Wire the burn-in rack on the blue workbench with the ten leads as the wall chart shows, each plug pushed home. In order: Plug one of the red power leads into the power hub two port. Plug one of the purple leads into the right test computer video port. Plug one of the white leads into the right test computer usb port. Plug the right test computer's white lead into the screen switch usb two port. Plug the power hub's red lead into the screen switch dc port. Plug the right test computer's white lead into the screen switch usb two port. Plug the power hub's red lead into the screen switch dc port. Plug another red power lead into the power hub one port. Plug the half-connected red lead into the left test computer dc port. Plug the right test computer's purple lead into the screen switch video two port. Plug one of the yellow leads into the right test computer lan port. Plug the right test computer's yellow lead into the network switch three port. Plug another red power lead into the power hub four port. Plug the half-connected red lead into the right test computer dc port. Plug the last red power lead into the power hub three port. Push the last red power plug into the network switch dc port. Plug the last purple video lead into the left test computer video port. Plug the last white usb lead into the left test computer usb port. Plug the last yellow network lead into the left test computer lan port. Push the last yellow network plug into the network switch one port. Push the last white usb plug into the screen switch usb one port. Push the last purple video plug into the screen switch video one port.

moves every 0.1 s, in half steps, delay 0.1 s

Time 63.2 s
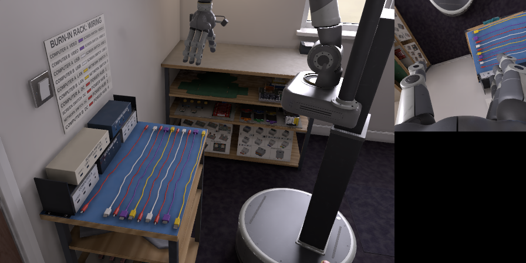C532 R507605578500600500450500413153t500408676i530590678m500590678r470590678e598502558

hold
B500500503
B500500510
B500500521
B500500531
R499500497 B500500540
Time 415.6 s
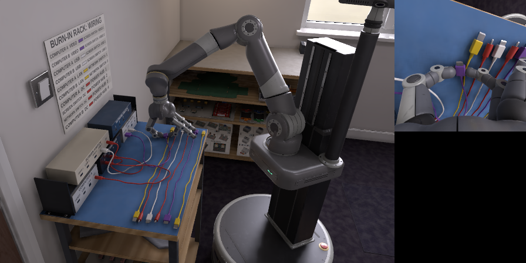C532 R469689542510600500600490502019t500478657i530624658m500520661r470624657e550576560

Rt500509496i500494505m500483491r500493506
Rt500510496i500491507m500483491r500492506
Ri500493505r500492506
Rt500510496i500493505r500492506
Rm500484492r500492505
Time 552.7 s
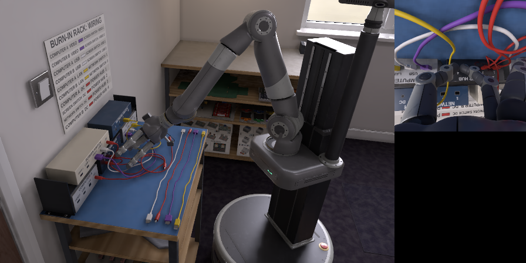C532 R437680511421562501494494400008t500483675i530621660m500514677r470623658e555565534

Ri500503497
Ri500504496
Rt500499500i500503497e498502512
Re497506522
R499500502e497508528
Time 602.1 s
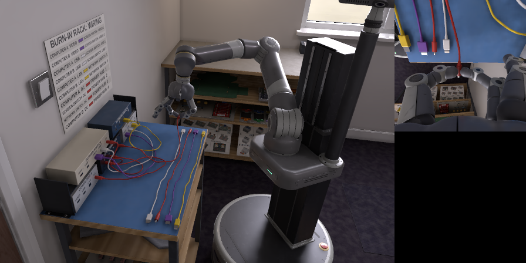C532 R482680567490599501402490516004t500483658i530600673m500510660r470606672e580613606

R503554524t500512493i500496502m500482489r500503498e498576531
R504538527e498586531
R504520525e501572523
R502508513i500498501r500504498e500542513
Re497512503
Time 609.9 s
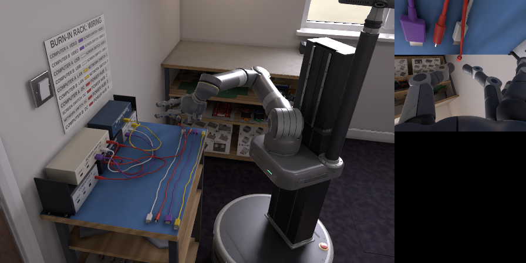C532 R486682571458580543409462482019t500475675i530623658m500517676r470621660e577648615

R501500498501500503500t500501500i500502499m500501501r500503497
R500500500t500497501m500509503
Rm500513505r500504496
hold
Rt500499501
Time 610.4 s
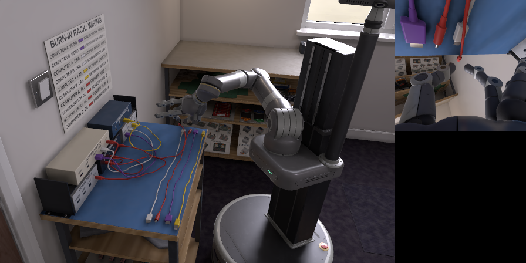C532 R486682571457579544410461482022t500476676i530625657m500521678r470624657e577649615

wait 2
R496514501497498495500e499492497
R490526499497498491500e494484498
R487530500497498491500e494482498
R490526499496498492500e496488499
R496514501497498495500e500494500
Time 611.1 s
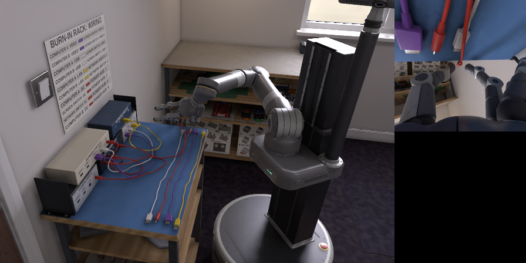C532 R484688571462583542407467482022t500476676i530625657m500521678r470624657e575645615

hold
hold
hold
hold
Rt500505500m500495500
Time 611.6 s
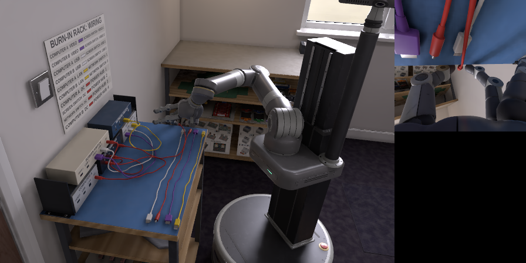C532 R484689571463583541407468482022t500476676i530625657m500521678r470624657e576645615

hold
Rt500505500m500494500
Rt500505500m500494500
Rt500505500m500494500
Rt500505500m500494500
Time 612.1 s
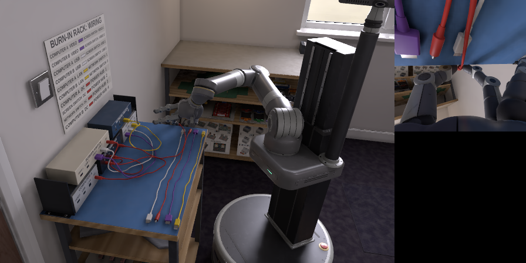C532 R484689571463583541407468481009t500482676i530625657m500515679r470624657e575645615

Rt500506497i500499501m500488495r500499501
Rt500520490i500495504m500468482r500495505
Rt500531482i500493506m500454468r500493506
Rt500526487i500493506m500461476r500493506
Rt500520490i500492506m500469482r500492506
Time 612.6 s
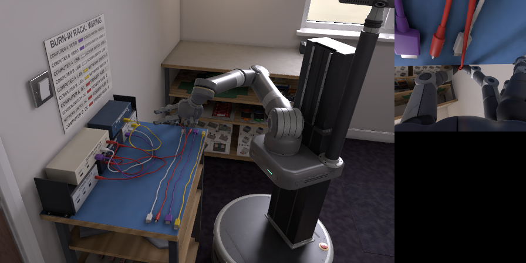C532 R484689571463583541407468481005t500485675i530619662m500512678r470618662e576645615

Rt500515493i500492506m500475487r500492506
Ri500492506r500492506
Ri500492505r500492505
Ri500492505r500492505
R499500502
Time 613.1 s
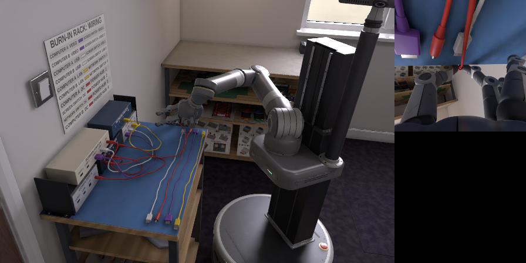C532 R484689571463583541407468481006t500484675i530605672m500513678r470605671e575645615

R501500509i500494503r500494503e506514502
R503500511
hold
Ri500496502r500496502
hold
Ri500496502r500496502
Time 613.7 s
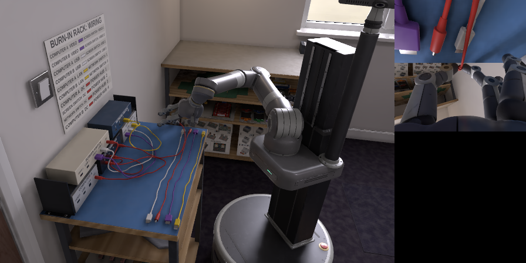C532 R484689572463584541407468481006t500484675i530599675m500513678r470599675e577647615

Rt500508497i500499500m500487494r500499500
Rt500501500i500502499m500499500r500502499
Rt500498500m500501500
Rt500497500m500502500
Rt500496499m500503499
Rt500494500i500508496m500507500r500508496
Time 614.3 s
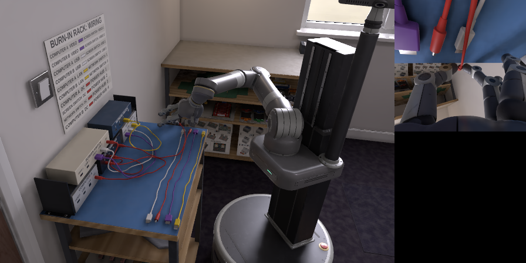C532 R484689572463583541407468481011t500481676i530599675m500516678r470599675e577647615

Ri500516490m500506500r500516490
Rt500497500i500519487r500516490
Rt500499500r500514490
Ri500511492r500511491
Rr500508493
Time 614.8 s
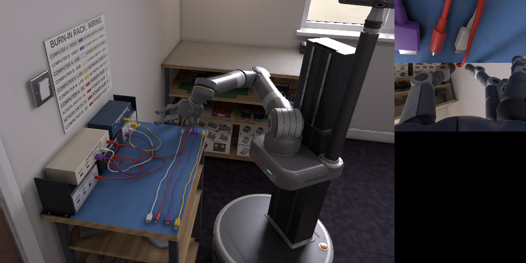C532 R484689572463583541407468481022t500477675i530618662m500522678r470618663e577647615

Ri500504496
Ri500502498
hold
hold
R504484499e499508502
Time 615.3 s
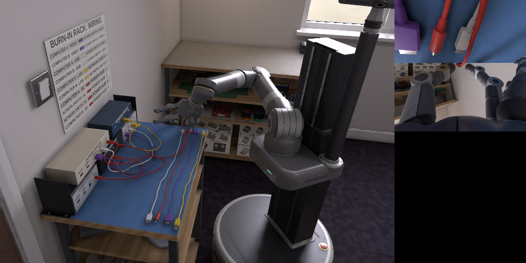C532 R484689572463583541407468481022t500476675i530624657m500522678r470624657e577647615

R508470501498500499500e499514502
R510470501e500506500
R506476500e498496499
R504486499e496498499
hold
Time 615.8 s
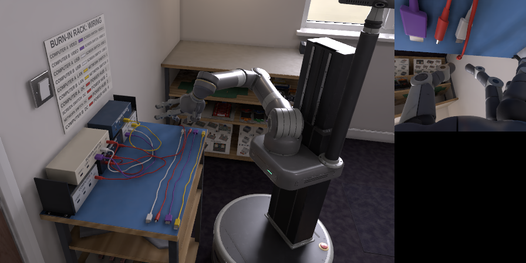C532 R486682572463584540407468482022t500476675i530624657m500522678r470624657e577649615

hold
hold
hold
R498506499494502500500
R496514499487504500500
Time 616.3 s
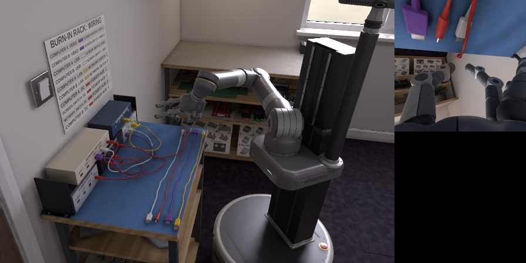C532 R486683572464585539407468483022t500476675i530624657m500522678r470624657e576650615

R494518500485504501500
R496518499485502501500e501554498
R496518499485502501500e501562498
R496520501485504501500e501556496
R496518499485504499500e499548496
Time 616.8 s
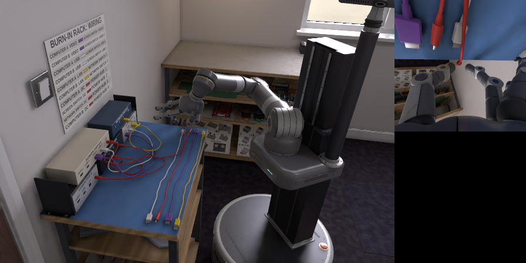C532 R485689572464590526407465492022t500476675i530624657m500522678r470624657e577664615

R496514499487502500500e498544493
R498510499
hold
hold
hold
hold
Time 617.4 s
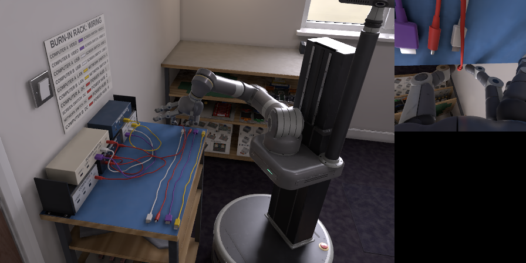C532 R484690572464591522407465494022t500476675i530624657m500522678r470624657e577670614

Rt500504501m500495500
hold
Rt500504500m500495500
Rt500506500m500495500
Rt500506500m500495500
Rt500505500m500495500
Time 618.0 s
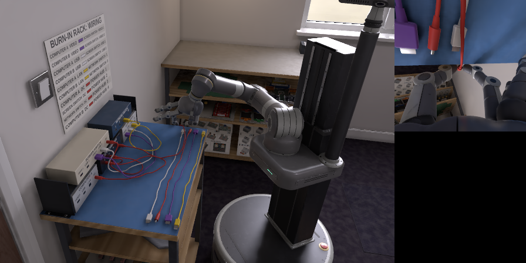C532 R484690572464591522407465494010t500482676i530624657m500515679r470624657e577670614

Rt500506498i500499501m500490496
Rt500519490i500494505m500469483r500495505
Rt500532481i500493506m500453467r500493506
Rt500535478i500492506m500449462r500493506
Ri500492506m500449463r500492506
